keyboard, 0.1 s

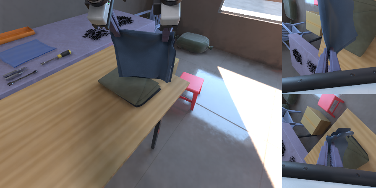R 94 210 476, 11 85 52, -6 52 -85, 8. L -97 209 513, 12 80 58, -15 59 -79, 6. Base. Head 3 49. Camera 497, 0 76 65, 100 0 0

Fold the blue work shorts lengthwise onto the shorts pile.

R> a5 f1 w2 i1 e2 x2 L> a2 f1 w10 i1 e2 x2
